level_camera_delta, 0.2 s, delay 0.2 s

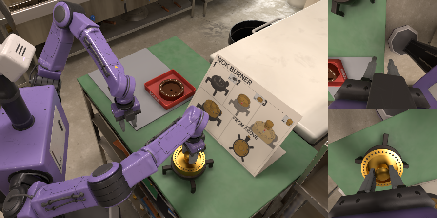R 96 949 590, -1 100 0, -45 0 89, 39. L -133 910 699, 0 100 0, -90 0 -44, 34. Base. Camera 1056, 0 76 65, 100 0 0

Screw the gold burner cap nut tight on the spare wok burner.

R501501500499625500490 L500500500 B500500500
